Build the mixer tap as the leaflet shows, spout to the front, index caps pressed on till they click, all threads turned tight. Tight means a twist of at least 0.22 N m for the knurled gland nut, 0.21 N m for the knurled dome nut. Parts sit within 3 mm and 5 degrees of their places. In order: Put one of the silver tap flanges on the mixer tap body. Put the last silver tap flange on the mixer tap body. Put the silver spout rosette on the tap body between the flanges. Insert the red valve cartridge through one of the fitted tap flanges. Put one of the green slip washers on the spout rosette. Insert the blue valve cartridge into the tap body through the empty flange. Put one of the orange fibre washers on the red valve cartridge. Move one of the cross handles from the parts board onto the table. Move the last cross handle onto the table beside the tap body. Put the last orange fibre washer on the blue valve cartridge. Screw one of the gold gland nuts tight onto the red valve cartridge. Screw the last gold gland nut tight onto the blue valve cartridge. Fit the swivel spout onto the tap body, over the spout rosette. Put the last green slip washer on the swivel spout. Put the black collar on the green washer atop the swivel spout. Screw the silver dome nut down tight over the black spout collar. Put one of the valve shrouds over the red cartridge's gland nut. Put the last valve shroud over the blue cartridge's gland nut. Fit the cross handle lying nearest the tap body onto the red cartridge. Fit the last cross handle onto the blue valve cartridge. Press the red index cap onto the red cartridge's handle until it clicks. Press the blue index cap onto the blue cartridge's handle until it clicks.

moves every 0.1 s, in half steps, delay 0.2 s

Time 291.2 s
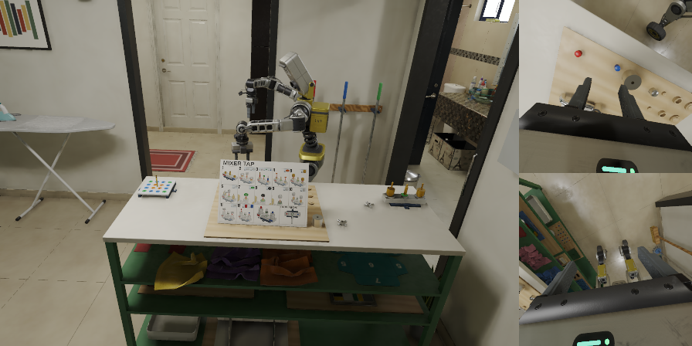C526 R490670823500600500525500597110e525626885 L480698674500600500598500518050e552636675

hold
hold
hold
hold
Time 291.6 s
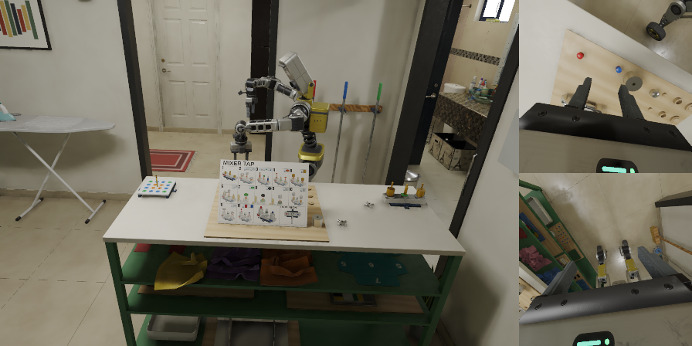C526 R490670822500600500525500597110e525626884 L481698673500600500598500520050e553636675

L500500500500498500496
L500502497500486500500
L501502492500470500500
L502502486500450500500
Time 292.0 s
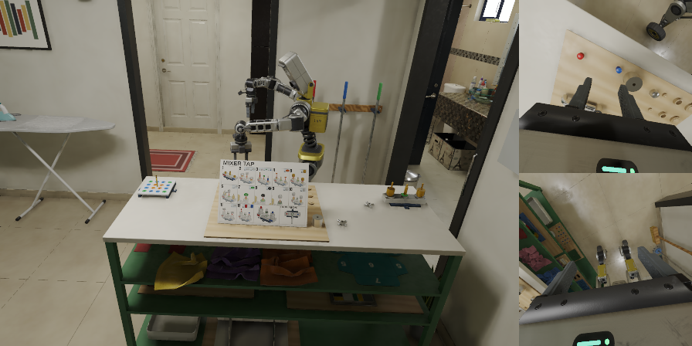C526 R490670822500600500525500597110e525626884 L481698673500600500598500521046e552636675

L504504482499436498500
L505506479499426498500
L505506476500420500500
L507504475500418500500
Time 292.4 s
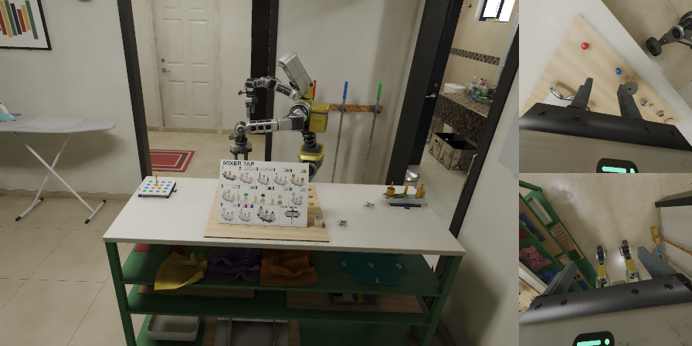C526 R490670822500600500525500597110e525626884 L481699670501600500581499558046e552635675

L508504474499418498500
L508506474499418498500
L507506472499418498500
L510506473499418498500
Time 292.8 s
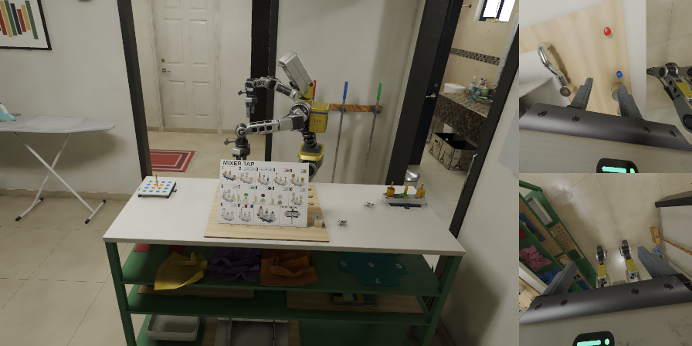C526 R490670822500600500525500597110e525626884 L483700665502600500533499595046e553634675

L508506474499418498500
L507504472500418500500
L507504475500418500500
L508504474500418497500
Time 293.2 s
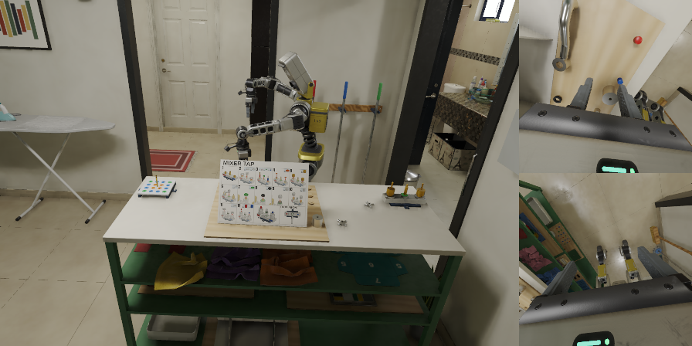C526 R490670822500600500525500597110e525626884 L484701659502600501471500596046e552634675

L508506474502418499500
L508506474500418500500
L507504472500418500500
L507504472500418500500
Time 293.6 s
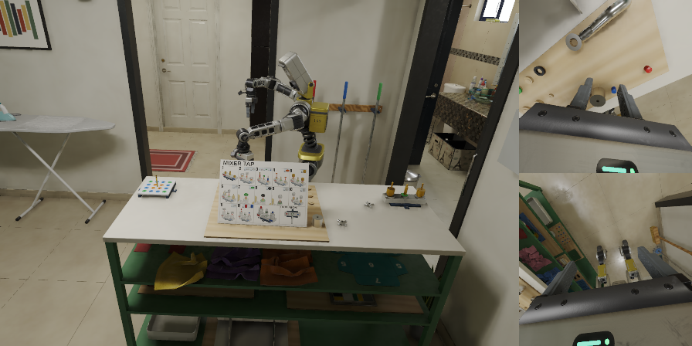C526 R490670822500600500525500597110e525626884 L486702653502600503421500561046e552634676

L508506474502418499500
L508506474502418499500
L505506474500418500500
L505506474500420500500
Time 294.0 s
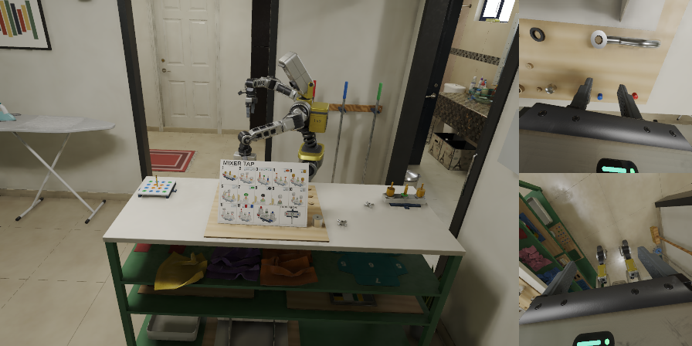C526 R490670822500600500525500597110e525626884 L488703646500600505400500496046e551634676

L507506472500420500500
L507504472500418500500
L507504472501418502500
L507506472501418502500
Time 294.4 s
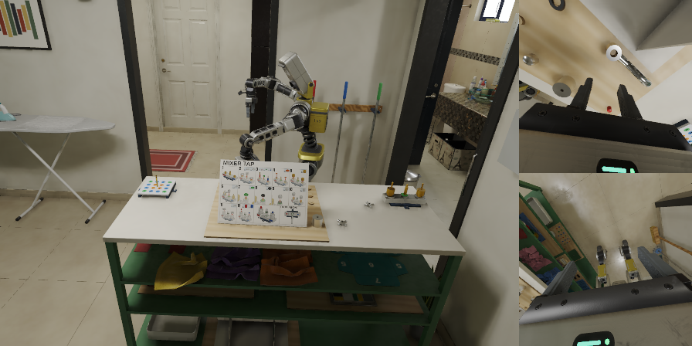C526 R490670822500600500525500597110e525626884 L489704640498600504421500439046e551634676

L507506472500418500500
L507506475500424500500
L506504478498434501500
L505502484498450501500
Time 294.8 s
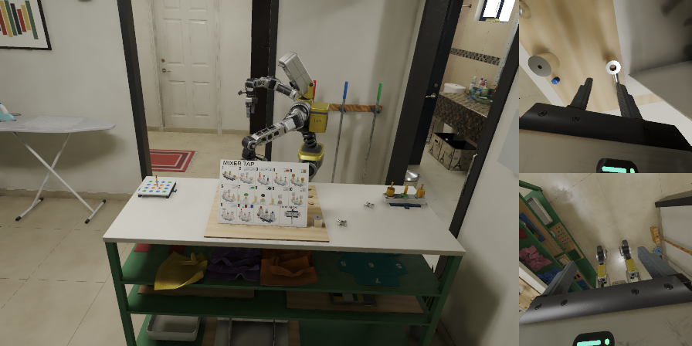C526 R490670822500600500525500597110e525626884 L491706635495600502464501407046e550634676

L502502489500466500500
L501502494500482500500
hold
hold
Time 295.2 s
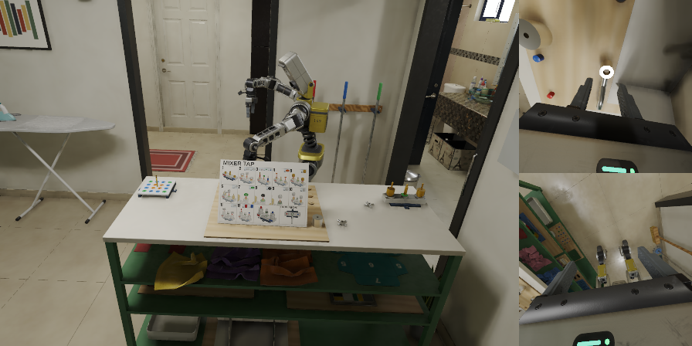C526 R490670822500600500525500597110e525626884 L492706632494600500498500400046e550635676

hold
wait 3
L502498499
hold
hold
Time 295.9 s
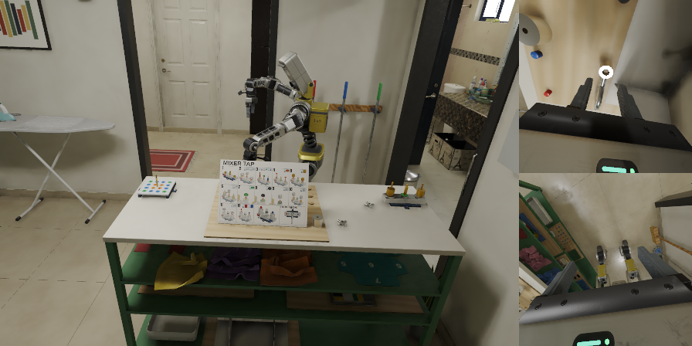C526 R490670822500600500525500597110e525626884 L492706632494600500498500400046e550634676

hold
L500516500
L500532500500502500500
L500550500
L502560499500502500500
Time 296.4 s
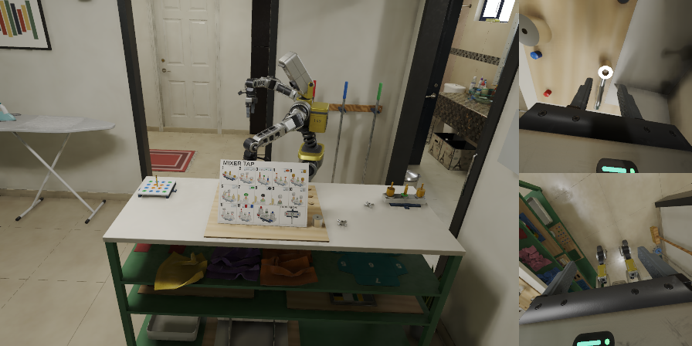C526 R490670822500600500525500597110e525626884 L492708632494600500497500400046e549636676

L502564499
L500558500
L501546502
L500532500
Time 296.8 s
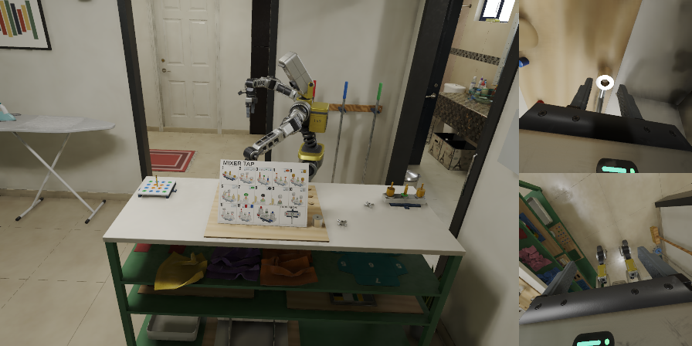C526 R490670822500600500525500597110e525626884 L492721632494600501496500400046e546641675

L500516500
hold
hold
hold
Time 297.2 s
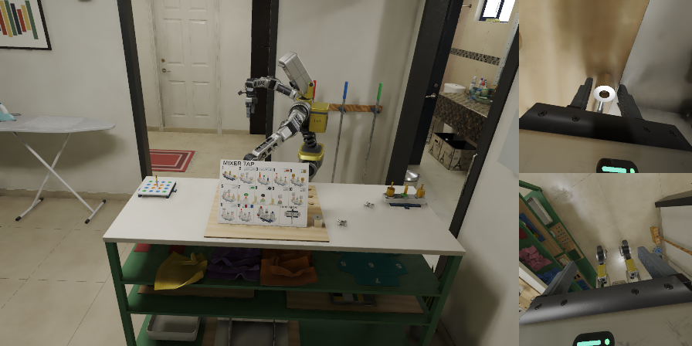C526 R490670822500600500525500597110e525626884 L492727632494600500496500400046e545643675

L500500500500500500481
hold
hold
hold
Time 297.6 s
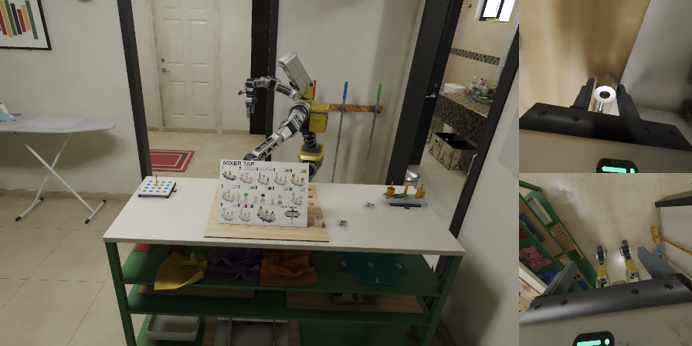C526 R490670822500600500525500597110e525626884 L492727632494600500496500400034e545643675

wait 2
L502480499500500500490
L500456500
L501426502500506500500
L500414507501514502500
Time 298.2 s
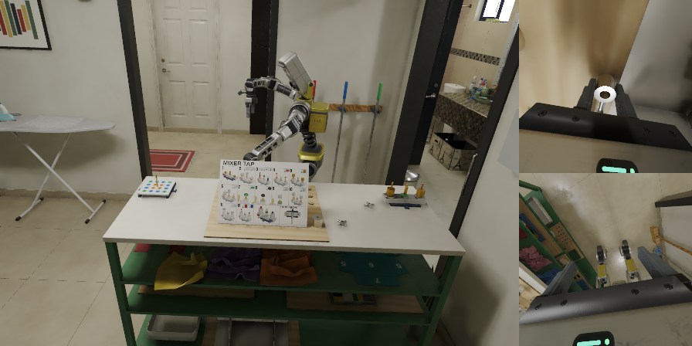C526 R490670822500600500525500597110e525626884 L492723632495600500496500400034e546641675

L499432516501540504500
L501462524501566504500
L501478529501578502500
L502482530501580502500
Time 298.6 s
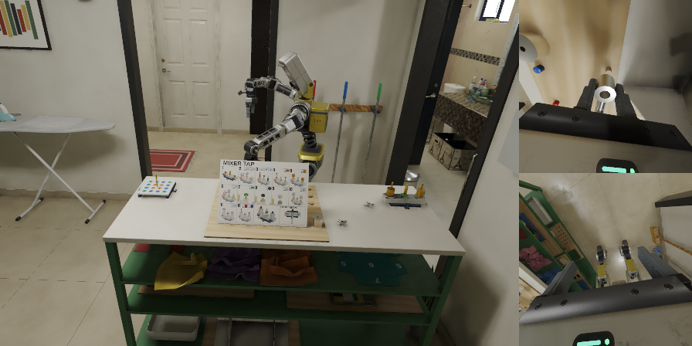C526 R490670822500600500525500597110e525626884 L492709635493600502467500406034e551634676

L501484532502580503500
L504484532504578502500
L504484532504578502500
L502482530504580502500
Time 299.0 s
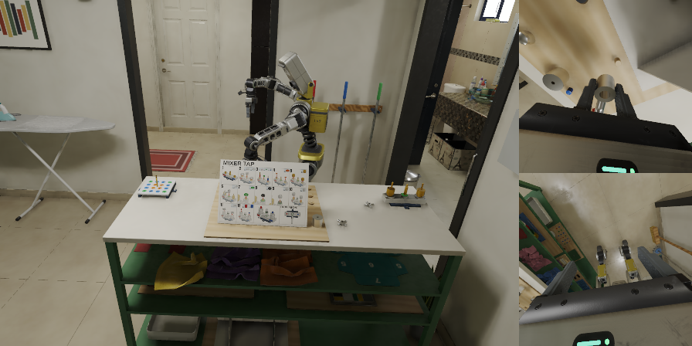C526 R490670822500600500525500597110e525626884 L493705643496600508415501447034e554632676

L504482529504580502500
L504482529504580502500
L504482529503578500500
L505484531503578498500
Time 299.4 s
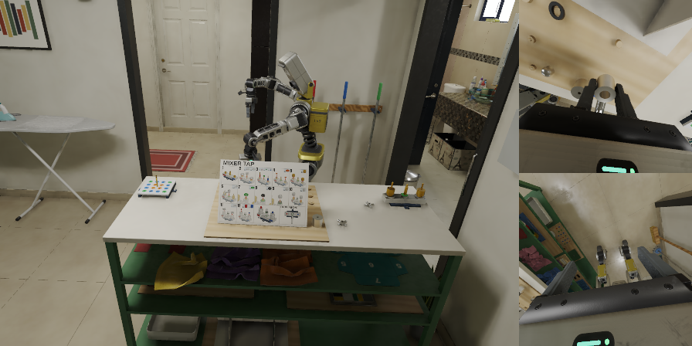C526 R490670822500600500525500597110e525626884 L494702648500599511400500498034e556631676

L504486529504572499500
L502486523504564499500
L502488516502548499500
L502494513502532499500
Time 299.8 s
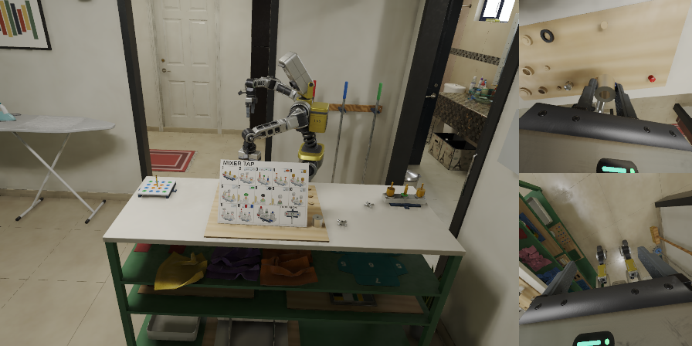C526 R490670822500600500525500597110e525626884 L495698654507599511413500550034e557631675

L502498506502516499500
L501498502
hold
hold
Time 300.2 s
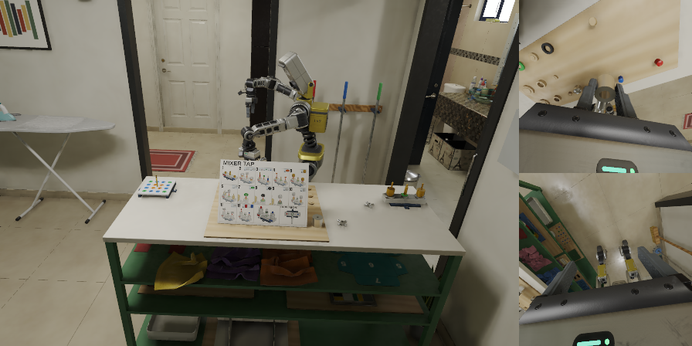C526 R490670822500600500525500597110e525626884 L495698656509599510422500563034e557631675

B497500502
B491500509
B481500519
B471499529
L506498498 B462499537
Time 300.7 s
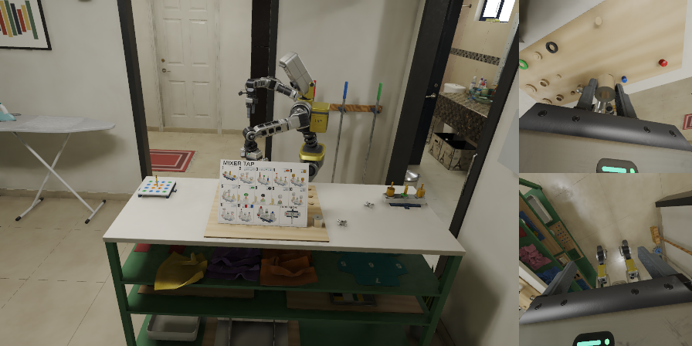C526 R493670818500600500522500597110e527626881 L502698652509599511420501560034e564631674

R503498498 B454498545
L503498498 B447497552
B441497558
B436497562
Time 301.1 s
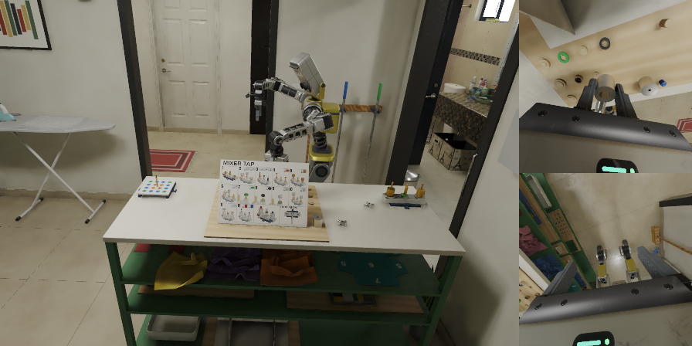C526 R510670801500600500509500600110e535626869 L542698638507599512413500549034e600631668

B434496565
B432495567
B432496567
L502498503 B434496565
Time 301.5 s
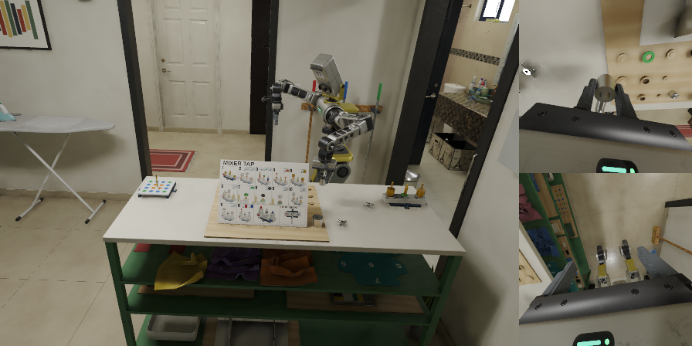C526 R540670782500600500490500599110e551625852 L603698628504599513405500531034e654631669

B437496562
B442496558
B447497553
L497498500 B454498546
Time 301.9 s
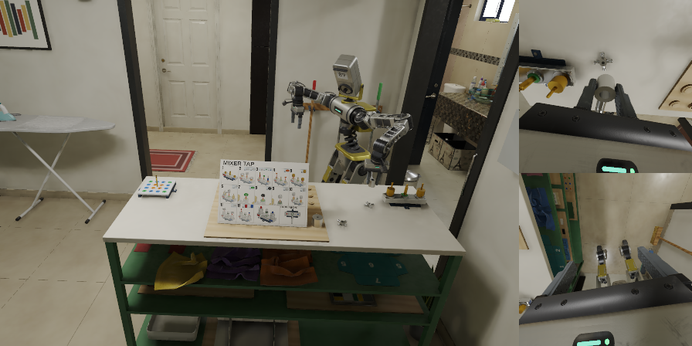C526 R576670768500600500469500595110e569625840 L670698631501599513401500510034e705631679

B462499538
L496500501 B471499529
R496502501 B480500520
L496498501 B490500510
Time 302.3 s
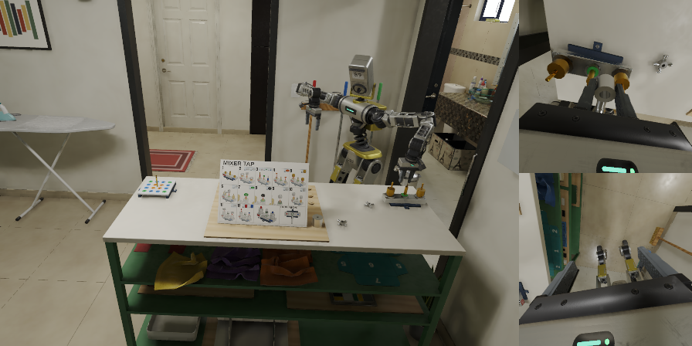C526 R593670764500600500459500591110e581625834 L700698637500599513400500500034e736631691

L494498499
hold
hold
hold
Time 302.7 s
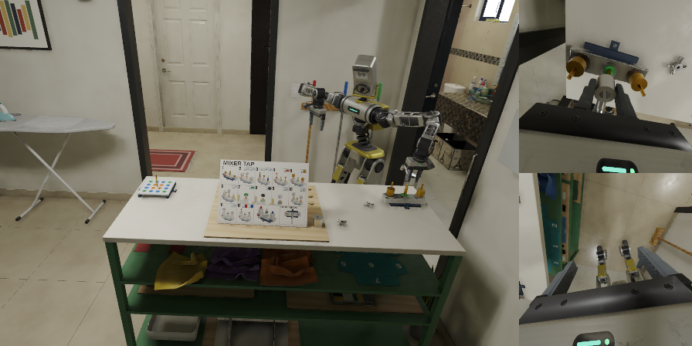C526 R595670763500600500458500591110e583626834 L704698638500599514400500499034e740631693

L503500500
L508502501
L514504502
L512504503
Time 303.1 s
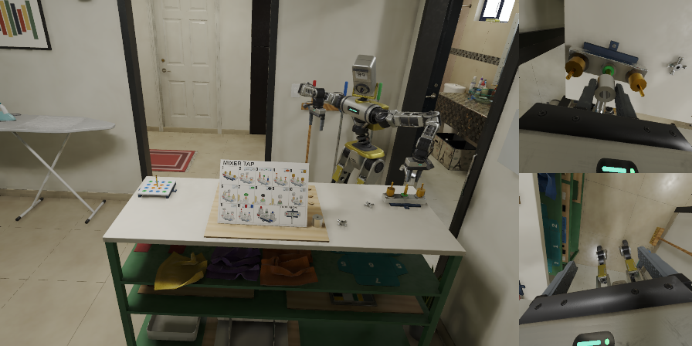C526 R595670763500600500458500591110e583626833 L705698638500599514400500499034e740631693

hold
hold
hold
hold
hold
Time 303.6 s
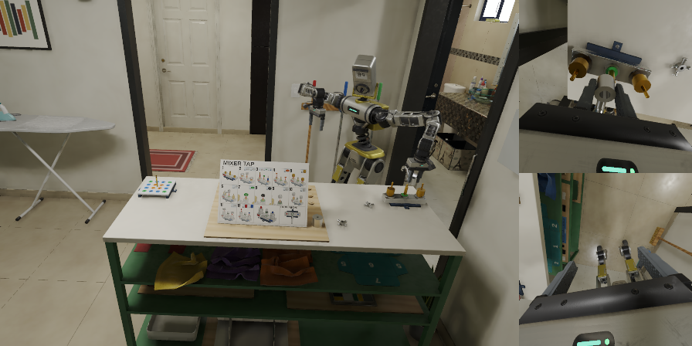C526 R596670763500600500458500591110e583626834 L707699638500599514400500499034e741631693

hold
hold
hold
L497498500
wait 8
L487504512
L477510522
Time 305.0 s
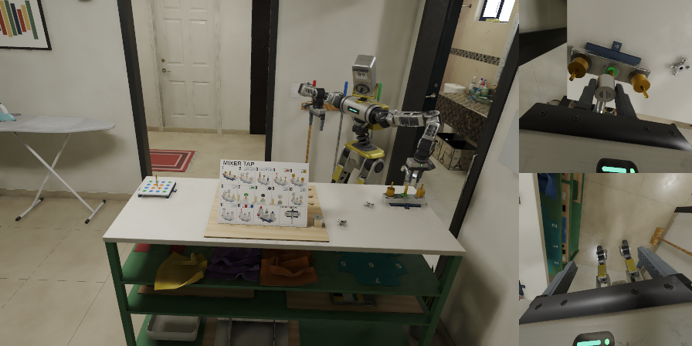C526 R596670763500600500458500591110e583626833 L707699638500599514400500499034e741631693

L480522520
L490530510
L495528504
L498518501
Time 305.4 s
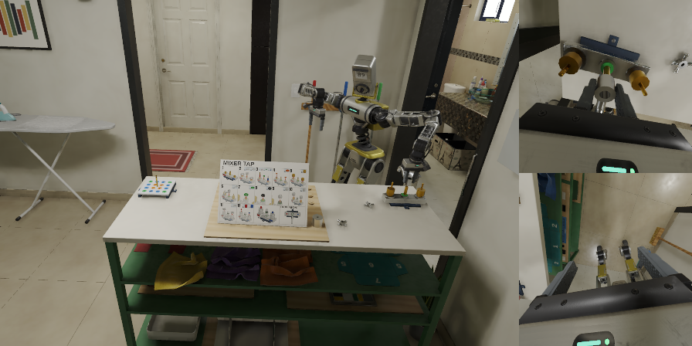C526 R596670763500600500458500591110e583626834 L703704642500599514400500499034e741631693

L501508502
hold
hold
hold
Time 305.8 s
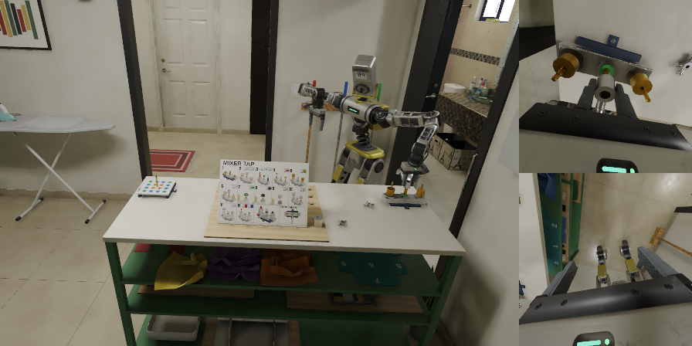C526 R596670763500600500458500591110e583626834 L703706642500599514400500499034e740631693

L500512500
L500524500
L500536500
L500538500
L501534502
